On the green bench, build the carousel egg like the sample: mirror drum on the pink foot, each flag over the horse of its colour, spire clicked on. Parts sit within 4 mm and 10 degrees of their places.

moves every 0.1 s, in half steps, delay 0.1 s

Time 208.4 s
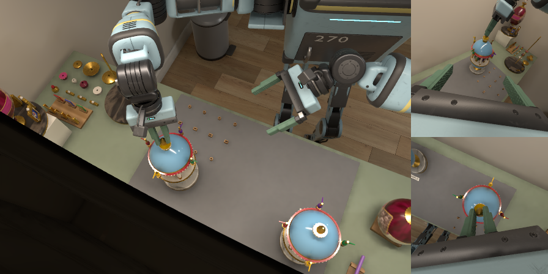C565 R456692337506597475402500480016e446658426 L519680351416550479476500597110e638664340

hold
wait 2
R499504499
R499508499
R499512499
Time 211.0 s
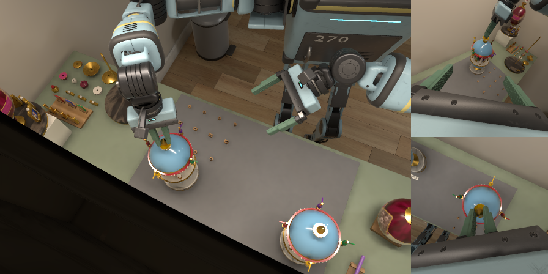C565 R456694337506597475402501480016e446658426 L519680351416550479476500597110e638664340

R500500500500500500509
hold
hold
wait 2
R497480503499500501540
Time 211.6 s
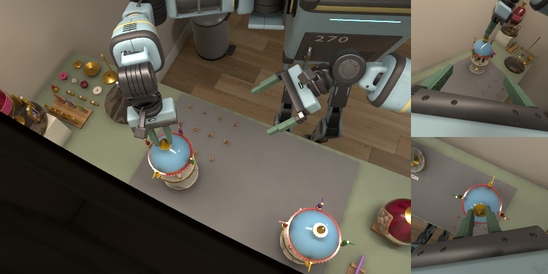C565 R456694337506597475402501480025e446658426 L519680351416550479476500597110e638664340

R496458510499504501540
R492444530500520500538
R485444553500538500500
R478450576500554500500
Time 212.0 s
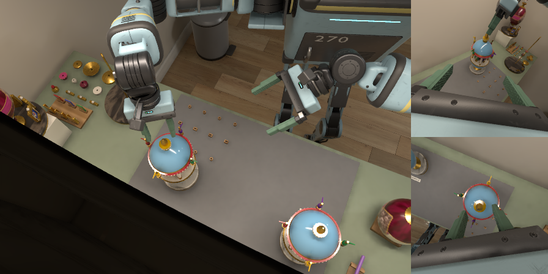C565 R455686340504597475401500486061e446657427 L519680351416550479476500597110e638664340

R473460591501562499500
R474470589501560499500
R479478578501552501500
R485486559503534500500
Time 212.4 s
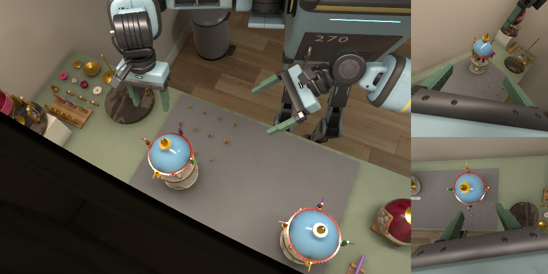C565 R449676360492596475406500533070e445662441 L518680351416550479476500597110e638664340

R490490542503516500500
R494496522
R496500507500502500500
hold
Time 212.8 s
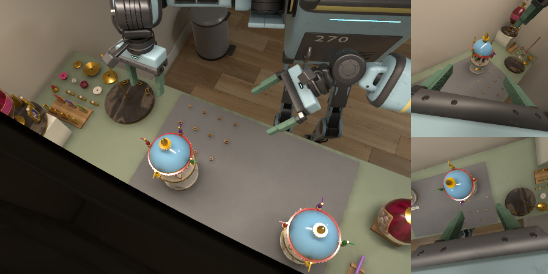C565 R447674367489597477410500544070e445663444 L519680351416550479476500597110e638664340

hold
R501500499
hold
hold
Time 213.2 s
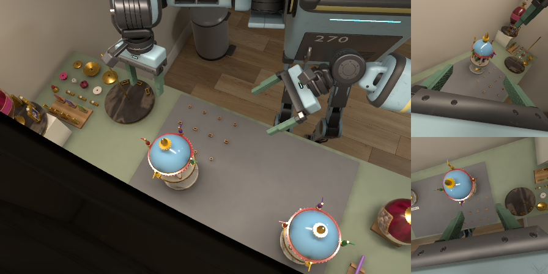C565 R447674367489597477410500544070e445664444 L519680351416550479476500597110e638664340

hold
hold
hold
hold
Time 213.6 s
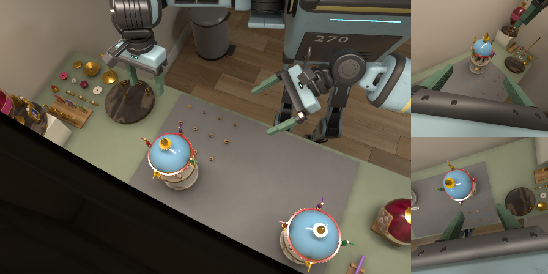C565 R447674367489597477410500544070e445664444 L519680351416550479476500597110e638664340

done
